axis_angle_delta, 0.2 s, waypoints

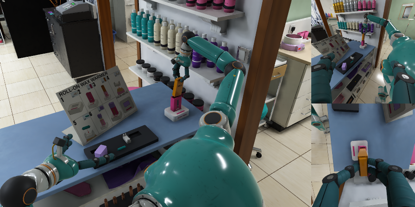R 429 -594 1106, 14 4 -99, 94 -31 12, 16, tips 0 -16 144, 12 17 146, -12 17 145. L 274 175 1242, 21 -94 -28, -98 -20 -6, 126, tips 0 75 145, 12 -74 147, -12 -74 147. Base. Camera -216 506 1752, 50 -68 -54, -81 -59 -1

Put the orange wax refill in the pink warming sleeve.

right position: 0.2 0.4 -0.3; rotation: -0.05 -0.85 -0.53 0.8; gripper: 0.1; thumb: 0.0 2.5 -1.4; index: 0.0 -2.2 -1.0; middle: 0.0 -2.1 -0.9
left position: 0.0 0.0 0.0
base: 0.0 0.0 0.0
